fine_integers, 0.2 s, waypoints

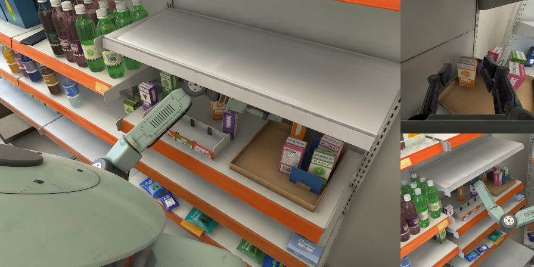R 786 -220 901, 11 -96 -26, -99 -12 0, 62. Base. Camera 70 -172 1417, 72 19 -67, 22 -97 -4
78640,-22008,90105,14977,-13295,11475,6206,0,0,0

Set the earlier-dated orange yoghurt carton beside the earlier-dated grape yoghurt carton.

79381,-23876,90105,13810,-14269,10499,6206,-8,-2,0
